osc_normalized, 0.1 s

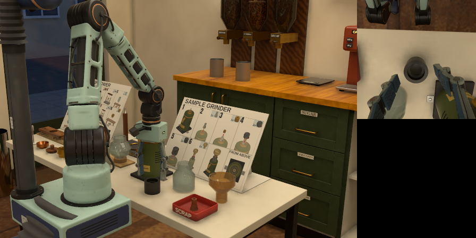R 370 107 76, 0 0 -100, -29 96 1, 78. Base. Camera -605 -959 656, 70 67 -26, 69 -72 0

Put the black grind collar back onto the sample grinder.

[0.001, 0.000, -0.056, 0.000, 0.000, 0.000, -0.13, 0.000, 0.000, 0.000]
